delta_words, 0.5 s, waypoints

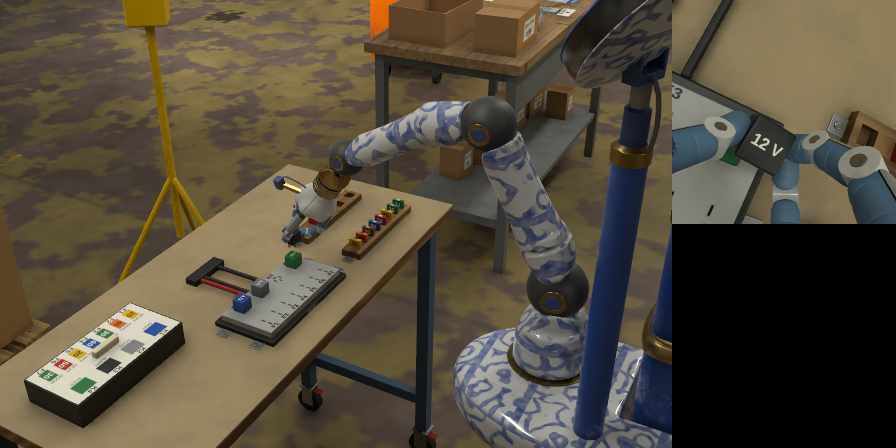R -121 929 1573, -47 83 30, 54 0 84, 15, tips 0 -32 145, 2 6 145, -7 5 144. Base. Camera 1023, -2 50 86, 100 3 0

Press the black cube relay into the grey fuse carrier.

R left 30 down 18 near 74 tipaway 0 open 28t500541475i462473446m540476452
